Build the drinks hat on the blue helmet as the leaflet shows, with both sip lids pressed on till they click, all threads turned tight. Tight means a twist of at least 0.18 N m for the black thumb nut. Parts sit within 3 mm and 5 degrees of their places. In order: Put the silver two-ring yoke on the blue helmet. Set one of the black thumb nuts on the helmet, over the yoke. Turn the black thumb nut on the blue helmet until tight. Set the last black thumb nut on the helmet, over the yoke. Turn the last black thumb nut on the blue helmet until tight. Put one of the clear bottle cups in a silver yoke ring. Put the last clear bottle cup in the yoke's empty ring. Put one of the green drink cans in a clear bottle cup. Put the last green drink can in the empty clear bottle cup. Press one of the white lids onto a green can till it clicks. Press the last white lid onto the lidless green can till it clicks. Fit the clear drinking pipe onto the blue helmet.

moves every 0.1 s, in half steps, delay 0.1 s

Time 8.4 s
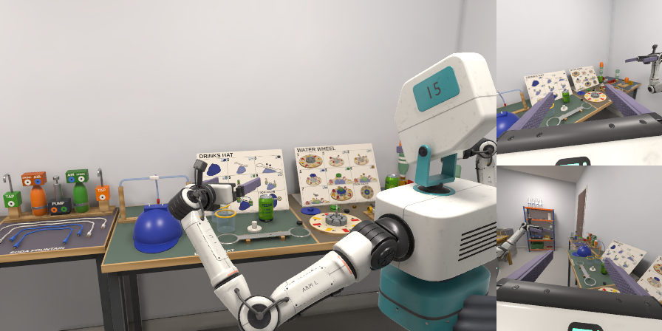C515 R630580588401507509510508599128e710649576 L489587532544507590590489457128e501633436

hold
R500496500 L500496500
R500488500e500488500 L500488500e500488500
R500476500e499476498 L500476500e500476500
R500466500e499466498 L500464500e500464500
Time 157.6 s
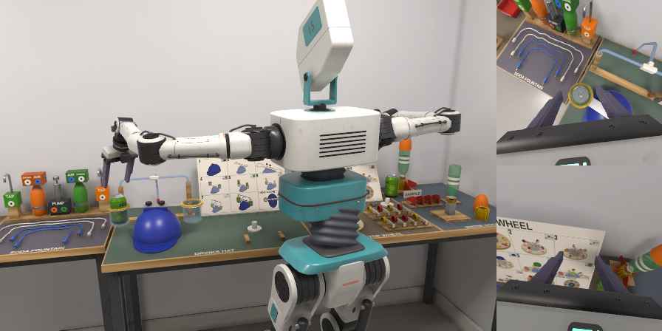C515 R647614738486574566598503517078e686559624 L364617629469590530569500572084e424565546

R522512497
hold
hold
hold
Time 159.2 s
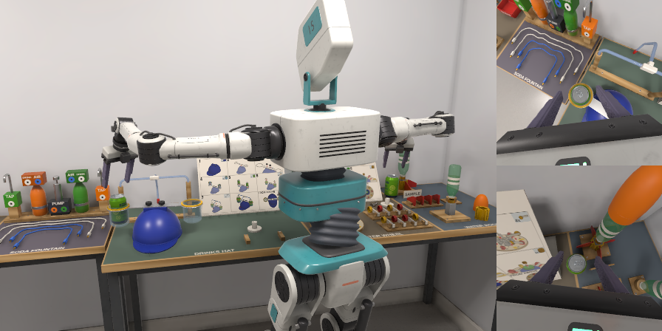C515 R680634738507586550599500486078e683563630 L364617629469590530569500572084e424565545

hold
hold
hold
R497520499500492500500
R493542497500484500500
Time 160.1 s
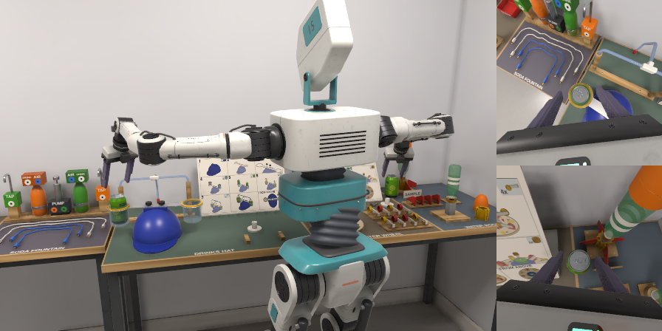C515 R679647737503586551600500494078e682565631 L364617629469590530569500572084e424565545

R500516500
hold
hold
R500498500500500500480
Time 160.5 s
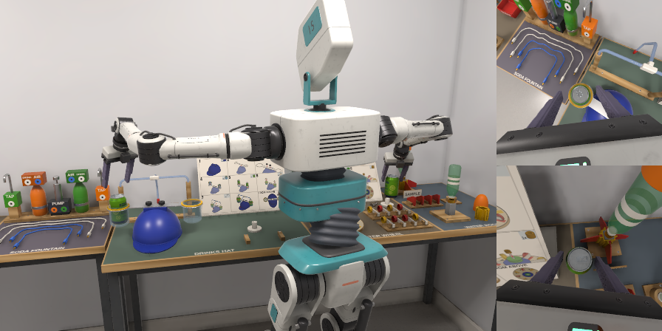C515 R679651737503586551600500494078e682567632 L364617629469590530569500572084e424565545

hold
hold
hold
hold
hold
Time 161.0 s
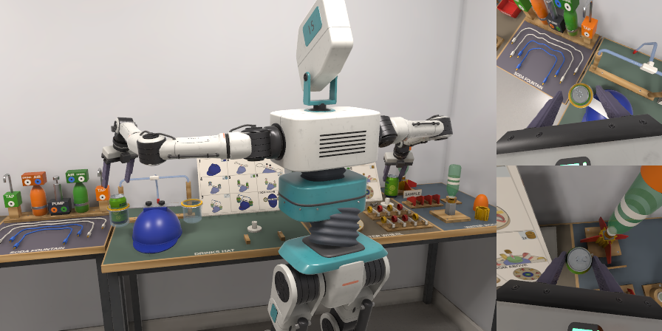C515 R679651737503586551600501494065e682567632 L364617629469590530569500572084e424565545

hold
R500500500500500500492
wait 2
R500472500
R500440500
R499404503
R497386499
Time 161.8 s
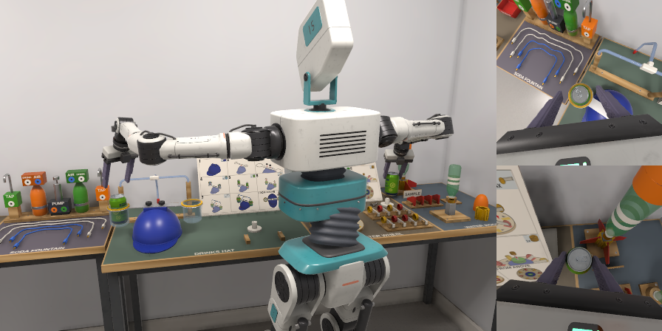C515 R679645737503586551600500494065e682565631 L364617629469590530569500572084e424565546

R500376500
R500378500
R498382501
R496390501502498499500
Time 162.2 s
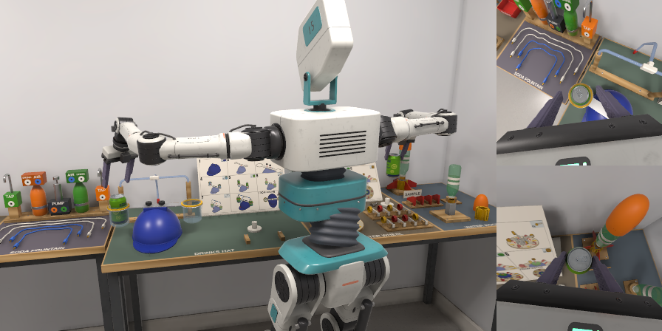C515 R679620737503586551600500494065e684561628 L364617629469590530569500572084e424565545

R480410499502496499500
R459430496500492500500
R427448491501484502500
R397462487501478502500
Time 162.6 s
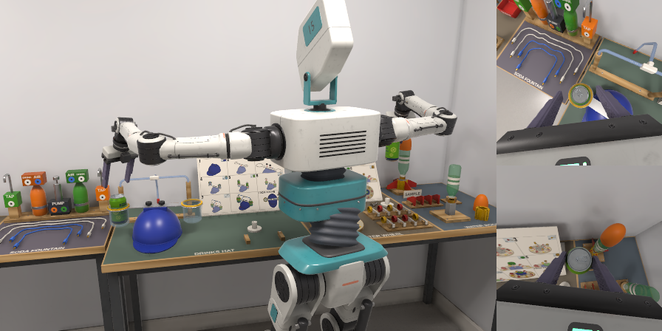C515 R674600737502586551600500497065e683561630 L364617629469590530569500572084e424565545

R384474481500476500500
R380482479500474500500
R379488478500474500500
R378490473501474502500e488504522
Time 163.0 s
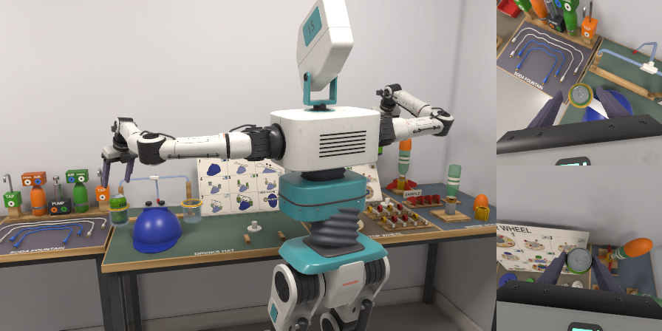C515 R650594733493586550599500515065e681562633 L364617629469590530569500572084e424565545

R379494470501472502500e488502522
R381498466500472500500e485506527
R382500464498472501500e481508532
R382500461499472503500
